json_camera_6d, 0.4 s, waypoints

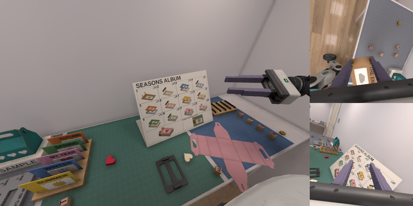R 290 -71 413, -95 -8 29, 24 -77 59, 55. L -580 292 -23, -8 66 75, -69 -57 44, 58. Base. Head -26 36. Camera 1263, 0 -81 -58
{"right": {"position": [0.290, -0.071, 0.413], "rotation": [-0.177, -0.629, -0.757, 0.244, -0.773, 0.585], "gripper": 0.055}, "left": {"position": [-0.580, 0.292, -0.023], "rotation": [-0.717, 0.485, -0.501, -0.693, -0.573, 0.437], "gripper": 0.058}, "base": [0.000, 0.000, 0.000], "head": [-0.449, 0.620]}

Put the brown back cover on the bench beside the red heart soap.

{"right": {"position": [0.340, -0.090, 0.459], "rotation": [-0.276, -0.746, -0.607, 0.508, -0.649, 0.566], "gripper": 0.024}, "left": {"position": [-0.458, 0.260, 0.073], "rotation": [-0.828, 0.506, -0.242, -0.558, -0.697, 0.451], "gripper": 0.052}, "base": [0.000, 0.000, 0.000], "head": [-0.449, 0.620]}
